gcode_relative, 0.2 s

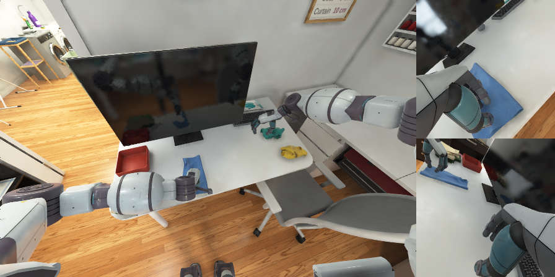R 711 -408 430, -1 0 -100, 32 95 0, 57, tips 21 19 153, 30 96 155, 6 97 155. L 442 34 311, -3 1 -100, -100 8 3, 20, tips 21 -38 153, 30 -78 155, 6 -78 154. Base. Head -5 48. Camera 104 -7 1073, 67 -6 -74, -9 -100 0

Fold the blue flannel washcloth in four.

T1 G91 G1 X0.0 Y0.0 Z0.0 A0.0 B0.0 C0.0 S57.1
T2 G91 G1 X-0.2 Y-0.1 Z-8.7 A0.0 B0.0 C0.0 S19.7
